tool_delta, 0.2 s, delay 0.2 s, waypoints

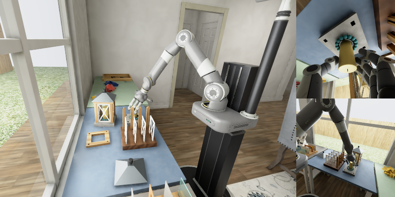R -83 544 1137, -40 91 8, -32 -6 -95, 45, tips 0 -31 176, 30 47 178, 0 37 180, -30 46 178. Base. Camera 665, 2 36 93, 100 -6 0

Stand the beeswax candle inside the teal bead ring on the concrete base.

R499501498501499500498t500499500i500500500m500499500r500500500 B500500500
